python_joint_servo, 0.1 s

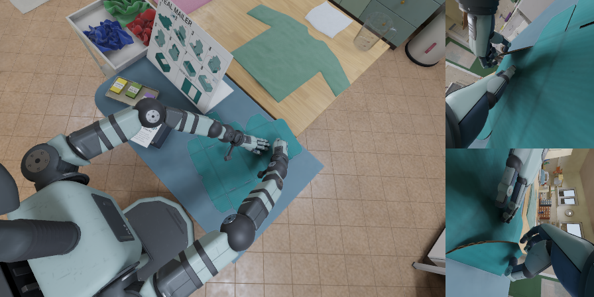R joints 95 5 23 45 -8 -5 -80, 751 -111 891, 55 -20 -81, 48 87 11, 21, tips 13 15 90, 14 62 91, 5 37 62, -8 34 56. L joints 94 1 42 57 13 -2 -51, 654 -13 841, 9 -5 -99, -81 57 -11, 25, tips 47 -87 63, 23 -120 82, 4 -130 84, -15 -122 83. Torso joints 745. Base. Camera 310 -179 1814, 25 23 -94, 79 -61 6
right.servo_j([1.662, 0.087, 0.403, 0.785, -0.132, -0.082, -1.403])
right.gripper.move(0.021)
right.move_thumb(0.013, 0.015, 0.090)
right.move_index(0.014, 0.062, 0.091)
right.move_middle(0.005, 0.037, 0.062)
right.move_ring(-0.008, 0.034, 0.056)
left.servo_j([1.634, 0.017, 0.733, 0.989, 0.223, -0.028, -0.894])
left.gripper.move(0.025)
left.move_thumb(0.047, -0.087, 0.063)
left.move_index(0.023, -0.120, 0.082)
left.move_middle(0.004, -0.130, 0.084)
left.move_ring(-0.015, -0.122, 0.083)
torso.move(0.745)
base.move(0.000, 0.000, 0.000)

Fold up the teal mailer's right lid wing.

right.servo_j([1.694, 0.091, 0.340, 0.843, -0.171, -0.024, -1.489])
right.gripper.move(0.020)
right.move_thumb(0.013, 0.012, 0.090)
right.move_index(0.014, 0.057, 0.091)
left.servo_j([1.609, -0.017, 0.719, 0.923, 0.267, -0.113, -0.895])
left.gripper.move(0.010)
left.move_index(0.024, -0.117, 0.084)
left.move_middle(0.006, -0.106, 0.103)
left.move_ring(-0.014, -0.120, 0.085)
